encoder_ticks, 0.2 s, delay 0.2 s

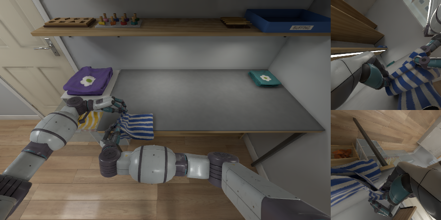R joints 54 6 -86 101 -26 -69 -47, 575 275 878, 100 -9 -2, 6 80 -60, 0, tips 18 40 152, 29 54 152, 6 57 152. L joints 42 41 -24 73 128 -69 -90, 706 262 876, 18 -67 -72, -20 69 -69, 0, tips 23 -49 155, 31 -67 156, 4 -58 153. Torso joints 520. Base. Head 0 49. Camera 164 0 1491, 66 0 -75, 0 -100 0
2661,2117,1064,3201,1750,1261,1516,0,18,40,152,29,54,152,6,57,152,2524,2517,1773,2879,3502,1268,1024,0,23,-49,155,31,-67,156,4,-58,153,520,0,0,2048,2048,2602

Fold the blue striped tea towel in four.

2655,2165,1098,3286,1742,1282,1552,0,25,76,138,28,36,142,7,49,147,2569,2548,1723,2954,3455,1298,1115,0,26,-92,134,28,-35,142,7,-49,147,520,0,0,2048,2048,2601
